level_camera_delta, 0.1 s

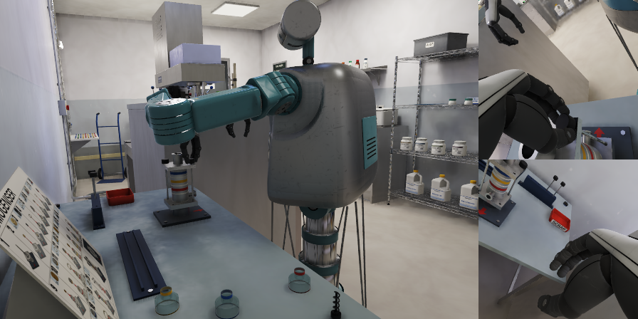R -3 135 1394, 0 100 0, -98 0 -18, 38, tips 14 20 124, 24 73 125, 7 73 125. L -172 182 1062, 1 100 2, -47 3 -88, 17, tips 15 -30 124, 24 -63 125, 6 -61 125. Base. Camera 393, -1 18 98, 100 3 0

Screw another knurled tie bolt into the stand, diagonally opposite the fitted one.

R500500500t500500500m500500500 L500500500500500500486t500481494i498510497m500509496
